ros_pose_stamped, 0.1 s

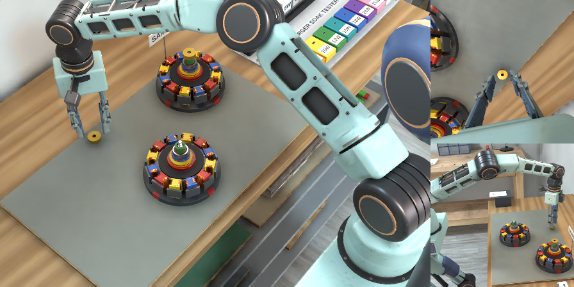R 670 94 62, -1 0 -100, 59 81 0, 41. Base. Camera -117 623 1106, 41 -49 -77, -77 -64 0
pose: {position: {x: 0.6696, y: 0.0939, z: 0.0616}, orientation: {x: -0.308, y: -0.951, z: 0.001, w: 0.004}}
gripper: {position: 0.0407}
base: {forward: 0.0000, left: 0.0000, turn_left: 0.000}

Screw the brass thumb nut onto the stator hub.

pose: {position: {x: 0.6697, y: 0.0939, z: 0.0591}, orientation: {x: -0.310, y: -0.951, z: 0.000, w: 0.001}}
